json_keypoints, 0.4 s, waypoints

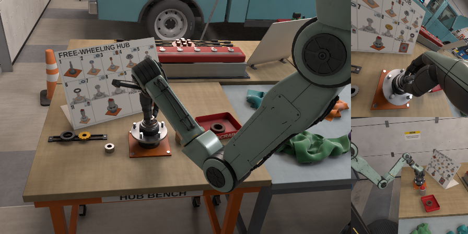R 626 -62 127, 1 1 -100, 56 -83 0, 25, tips 19 33 149, 31 76 150, 9 79 149, -13 52 68. Camera -103 557 774, 58 -59 -56, -68 -73 7
{"arm": {"points": [625.5, -62.3, 246.8, 613.8, -43.0, 126.8, 638.8, -80.2, 126.7], "thumb": [18.8, 33.2, 148.8], "index": [31.5, 75.6, 150.0], "middle": [8.5, 78.8, 149.4], "ring": [-13.3, 51.8, 67.7]}}

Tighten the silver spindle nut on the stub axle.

{"arm": {"points": [627.2, -61.8, 246.5, 622.5, -40.8, 126.5, 632.1, -83.4, 126.6], "thumb": [18.9, 32.9, 148.9], "index": [31.3, 76.4, 150.0], "middle": [8.3, 79.4, 149.3], "ring": [-13.3, 51.9, 67.7]}}
